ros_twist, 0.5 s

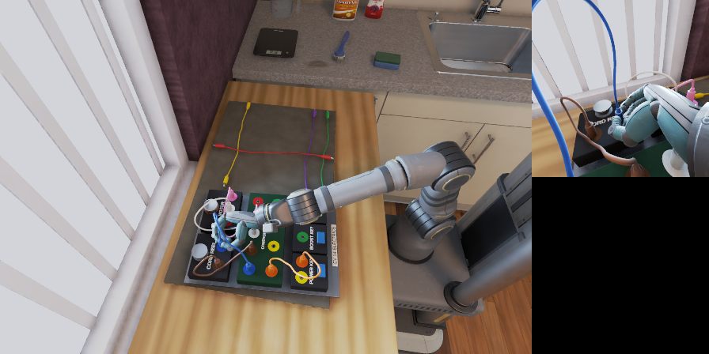R 601 210 960, 48 65 -59, 82 -57 4, 0, tips 16 29 90, 15 48 92, 5 29 78. Base. Camera 448 507 1623, 9 -61 -79, -99 -14 -1

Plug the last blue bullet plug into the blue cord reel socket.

twist: {linear: {x: -0.003, y: 0.004, z: -0.007}, angular: {x: 0.00, y: 0.00, z: 0.00}}
gripper: {position: 0.000}
thumb: {thumb_x: 0.000, thumb_y: 0.000, thumb_z: 0.000}
index: {index_x: 0.000, index_y: 0.000, index_z: 0.000}
middle: {middle_x: 0.000, middle_y: 0.000, middle_z: 0.000}
cmd_vel: {linear: {x: 0.000, y: 0.000}, angular: {z: 0.000}}
